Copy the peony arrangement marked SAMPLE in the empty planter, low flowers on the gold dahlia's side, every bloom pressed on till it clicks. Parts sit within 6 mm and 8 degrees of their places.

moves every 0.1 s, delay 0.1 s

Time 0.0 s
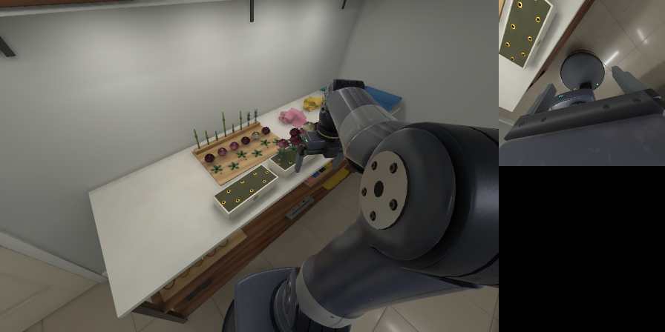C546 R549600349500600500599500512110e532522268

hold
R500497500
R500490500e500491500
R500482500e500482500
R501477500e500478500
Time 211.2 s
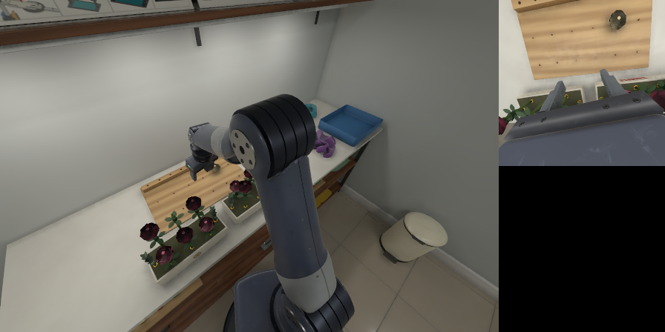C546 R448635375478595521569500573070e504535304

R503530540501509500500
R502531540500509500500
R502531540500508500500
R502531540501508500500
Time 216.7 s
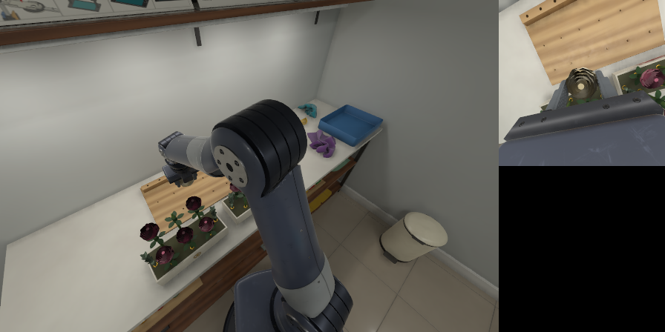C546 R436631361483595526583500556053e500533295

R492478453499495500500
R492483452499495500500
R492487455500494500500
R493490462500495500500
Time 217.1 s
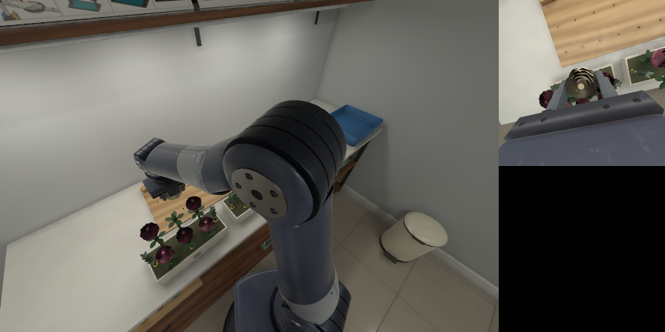C546 R432621338481595524578500563053e506527283

R496493473499496500500
R498496486
hold
hold
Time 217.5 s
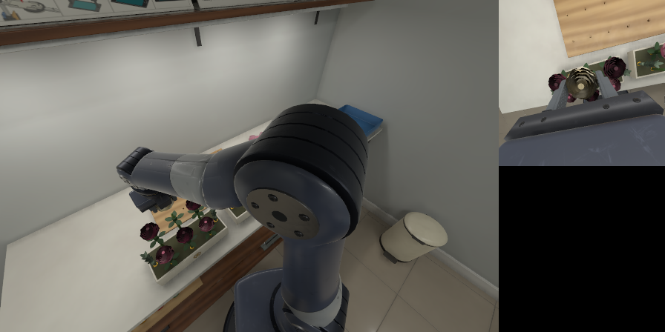C546 R430619328480595523575500566053e509525278

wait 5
R502500500
hold
hold
R501499500
R501505500
R501517500
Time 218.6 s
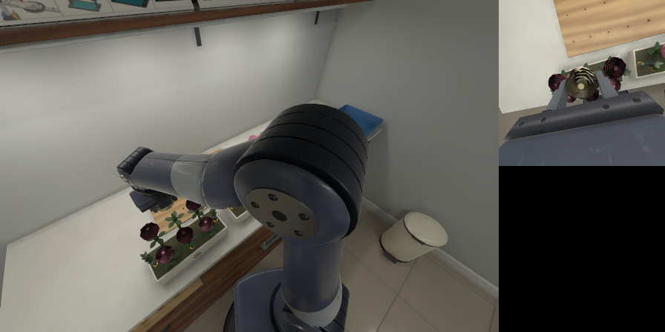C546 R430619328480595523575500566053e509525278

R501522500
R502519500
R502514500
R501511500
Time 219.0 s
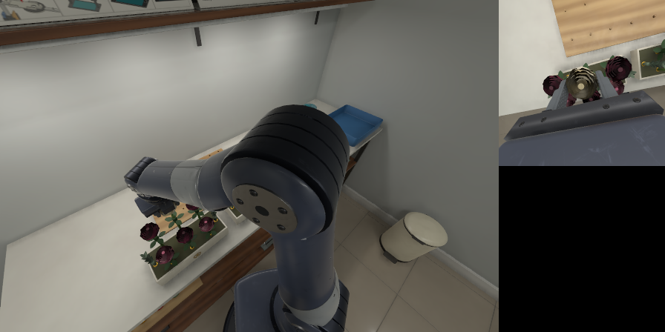C546 R430627328480595523575500566053e506527280

R501507500
hold
hold
hold
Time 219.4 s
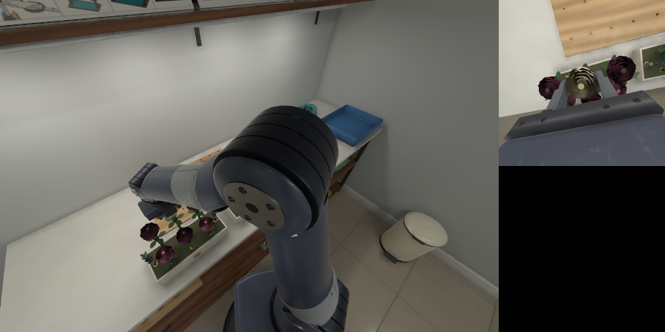C546 R430630328480595523575500566053e504527281

hold
R501504500
R501508500
R501509500
R502511499
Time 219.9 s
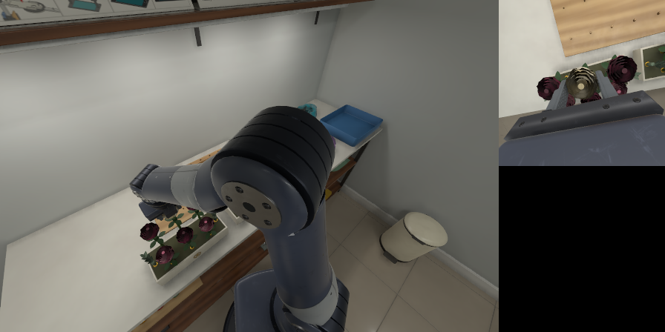C546 R430632328480595523575500566053e503528281

hold
hold
hold
R502505500
R502501500
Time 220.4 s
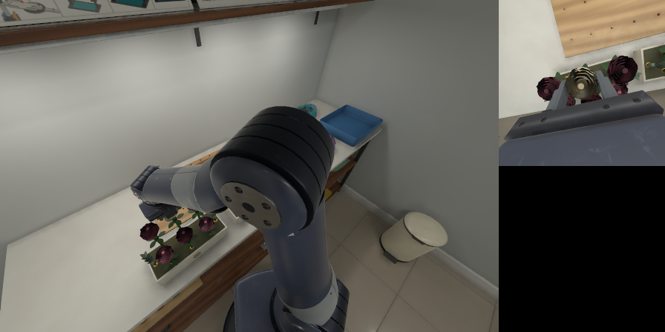C546 R429632328479595524575500566053e503528281

R501500500
R501500500500500500513
R501500500500500500500
hold
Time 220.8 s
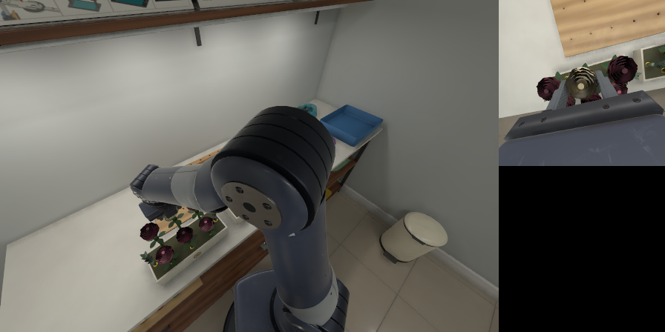C546 R430632328479595523575500566056e504528281

hold
R502497499
R504488497
R506478495
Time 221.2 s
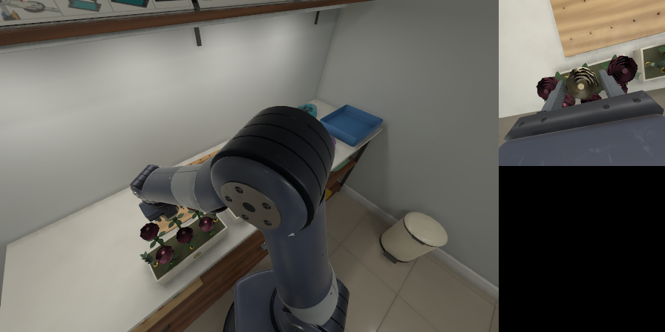C546 R430632328479595523575500566066e504527281

R506472494
R507471494
R518476489
R530482482
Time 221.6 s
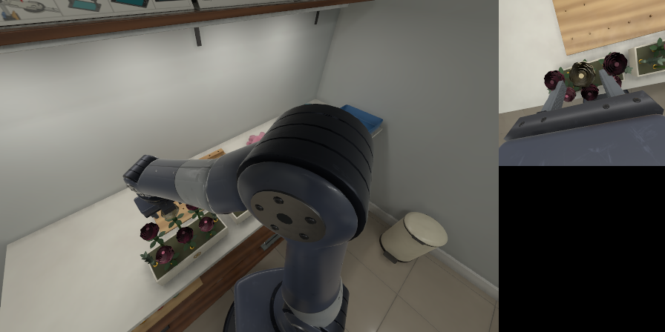C546 R432622326479595523575500566066e511525277

R539488477
R542492475
R542495475
R540495477
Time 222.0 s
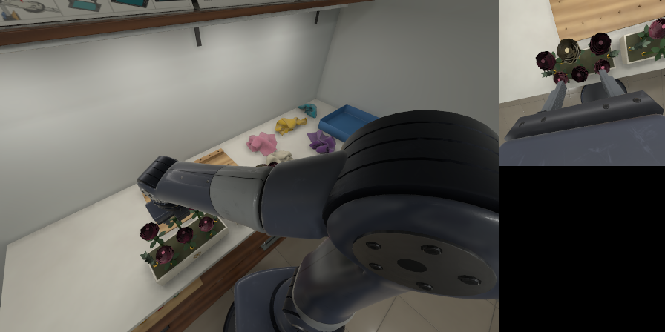C546 R447615317479595523575500566066e527522268

R532496482
R523498487
R512499493
hold
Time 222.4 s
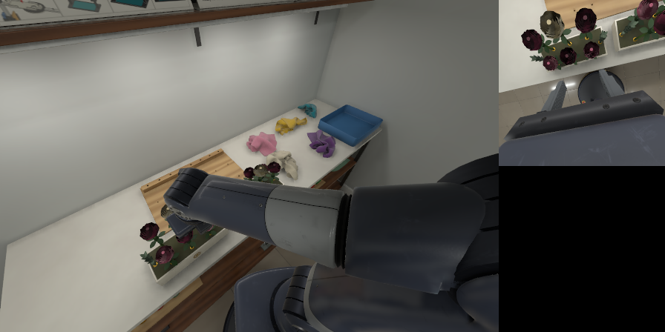C546 R460613309479595523575500566066e542522260

hold
hold
hold
hold
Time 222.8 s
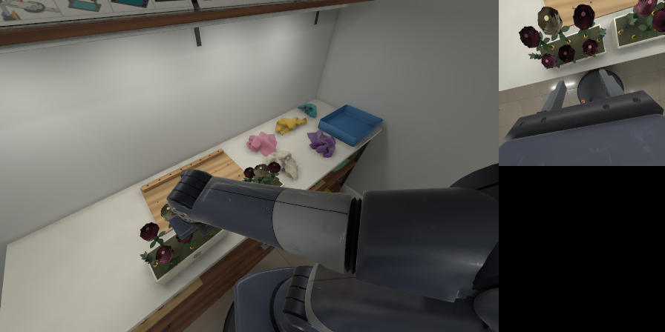C546 R462613308479595523575500566066e543522259

hold
hold
hold
hold
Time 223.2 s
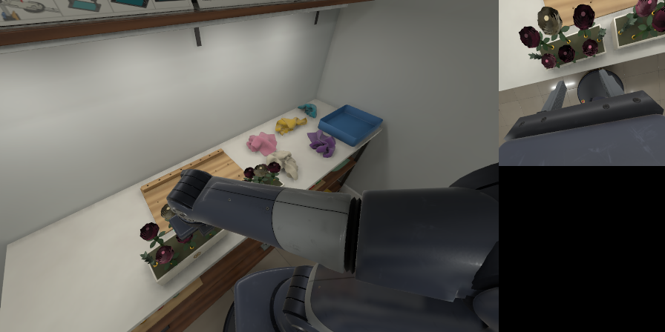C546 R462613308479595523575500566066e543522259

hold
hold
hold
hold
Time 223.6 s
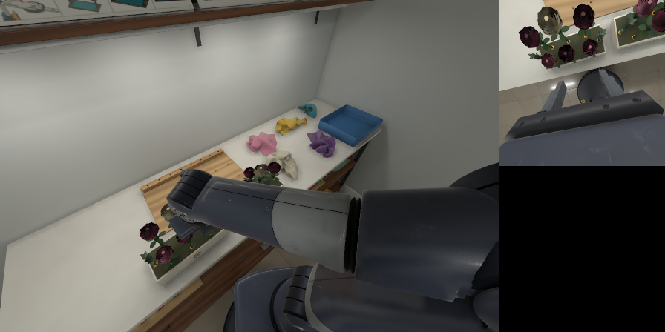C546 R462613308479595523575500566066e543522260

done
